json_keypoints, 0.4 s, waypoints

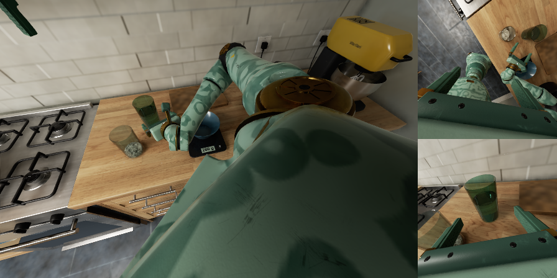R 466 -306 1029, 87 -33 -36, -35 -94 0, 110. L 405 -77 1396, 0 0 -100, 0 -100 0, 110. Camera 76 -63 1455, 30 -51 -81, -86 -51 0
{"right": {"points": [360.8, -267.1, 1072.6, 488.5, -245.4, 1029.6, 442.8, -367.1, 1029.3]}, "left": {"points": [405.3, -77.2, 1515.8, 405.3, -142.2, 1395.8, 405.1, -12.2, 1395.8]}}

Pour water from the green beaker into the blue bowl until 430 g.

{"right": {"points": [389.4, -273.3, 1056.1, 517.1, -251.7, 1013.2, 471.4, -373.4, 1012.7]}, "left": {"points": [405.2, -77.3, 1515.8, 405.2, -142.3, 1395.8, 405.0, -12.3, 1395.8]}}
